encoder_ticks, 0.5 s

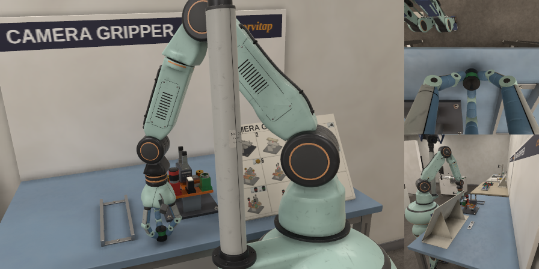R joints -53 29 127 -13 21 5, 217 313 32, -1 0 -100, 50 87 0, 25, tips 0 -21 146, 18 10 146, -17 10 146. Torso joints 301. Base. Camera -625 420 574, 92 -26 -30, -29 -96 -4
1444,2379,3490,1902,2290,2101,25,0,-21,146,18,10,146,-17,10,146,301,0,0,2048

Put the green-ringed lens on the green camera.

1441,2343,3490,1919,2325,2086,10,0,-7,139,-1,-1,135,2,-2,135,301,0,0,2048
